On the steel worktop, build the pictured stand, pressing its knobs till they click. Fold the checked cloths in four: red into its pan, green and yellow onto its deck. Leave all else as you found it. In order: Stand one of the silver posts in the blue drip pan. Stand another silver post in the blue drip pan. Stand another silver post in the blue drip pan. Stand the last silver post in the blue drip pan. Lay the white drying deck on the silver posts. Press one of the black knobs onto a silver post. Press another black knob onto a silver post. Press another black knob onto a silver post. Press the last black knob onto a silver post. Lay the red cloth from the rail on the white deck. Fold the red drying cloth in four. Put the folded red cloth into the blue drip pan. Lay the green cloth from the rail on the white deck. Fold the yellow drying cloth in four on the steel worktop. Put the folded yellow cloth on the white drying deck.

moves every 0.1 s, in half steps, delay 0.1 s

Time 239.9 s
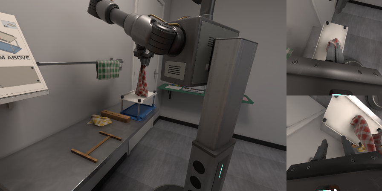C516 R509520558485597517533521408040e579437547 L502516523513574566593514466002e442445447

hold
hold
hold
hold
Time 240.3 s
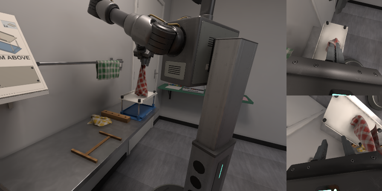C516 R509520558485597517533521408040e579437547 L502516523513574566593514466002e442445447

hold
hold
hold
hold
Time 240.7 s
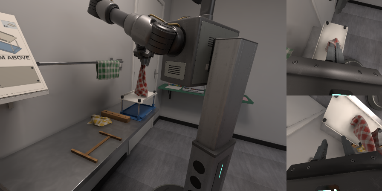C516 R509520558485597517533521408040e579437547 L502516523513574566593514466002e442445447

hold
hold
hold
hold
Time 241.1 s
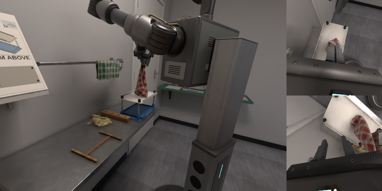C516 R509520558485597517533521408040e579437547 L502516523513574566593514466002e442445447

hold
hold
hold
hold
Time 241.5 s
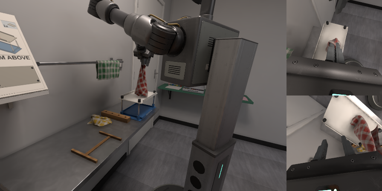C516 R509520558485597517533521408040e579437547 L502516523513574566593514466002e442445447

hold
hold
hold
hold
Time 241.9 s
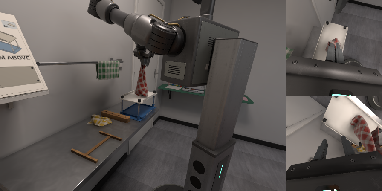C516 R509520558485597517533521408040e579437547 L502516523513574566593514466002e442445447

hold
hold
hold
hold
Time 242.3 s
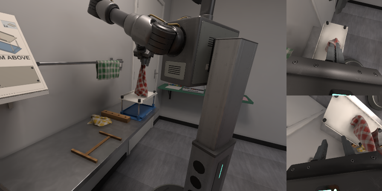C516 R509520558485597517533521408040e579437547 L502516523513574566593514466002e442445447

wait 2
R504504495498500504497
R510508489495502506495
R518516482491502514500
R525522476489502519497
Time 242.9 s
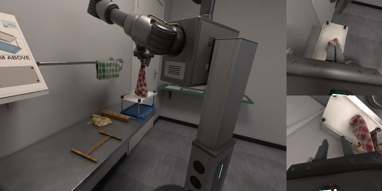C516 R510521557482597515531520407035e581437549 L502516522513574566593514466002e442445447

R534528472484504524500
R537532465480504528500
R539534461479504530500
R539534461481504531496
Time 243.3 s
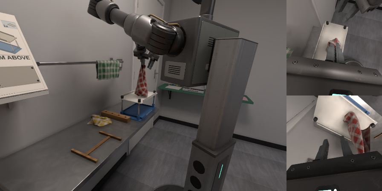C516 R516527551466594505526515405033e595444558 L502516523513574566593514466002e442446447

R539534461482506529500
R539532461482506529500e592562531
R537532460479506530500e591566524
R532532460481504531500
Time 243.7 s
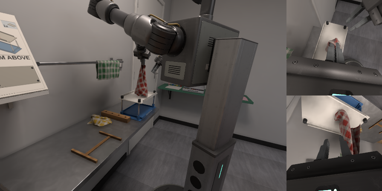C516 R524533543448585496520508402029e614456566 L502516523513574566593514466002e442445447

R523536458483506530500
R511536454485508531497
R491538449489510532500
R478540445492512531500
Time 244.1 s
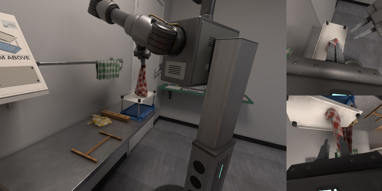C516 R527540535431572490515500401026e628471569 L502516523513574566593514466002e442445447

R469542441493514532500
R467542440493514532500
R467542440493514532500
R468540442495514533500e502662463
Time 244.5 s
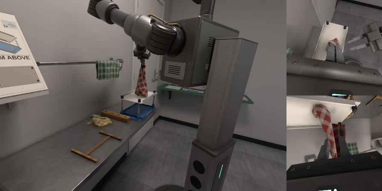C516 R521548523417555494505497400026e629493569 L502516523513574566593514466002e442445447

R472538447495514529500e505662449
R475532455497512525500e507648439
R481524466498510519500
R486516478499506515500
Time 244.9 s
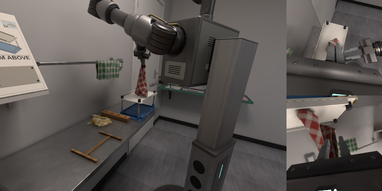C516 R516555514408540500497494400026e629522561 L502516523513574566593514466002e442445447

R494506490
R497502496
hold
R498500499
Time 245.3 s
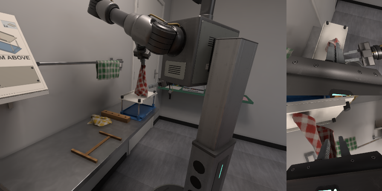C516 R515557512406535502496494400026e630532555 L502516523513574566593514466002e442445447

hold
hold
hold
hold
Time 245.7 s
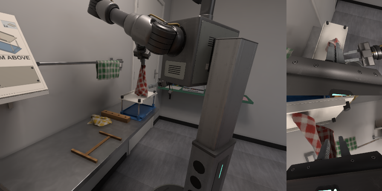C516 R515557512406535502496494400026e630533555 L502516523513574566593514466002e442445447

hold
hold
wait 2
R496502500
R488504501
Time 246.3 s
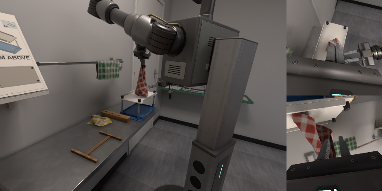C516 R515557512406535502496494400026e630533555 L502516523513574566593514466002e442445447

R479506501
R473508500
R469510500
R467510500
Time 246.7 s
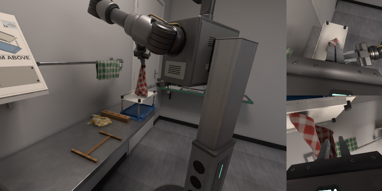C516 R512558512406535502496494400026e626533555 L502516523513574566593514466002e442445447

R469510500
R471510500
R478508500
R484506501
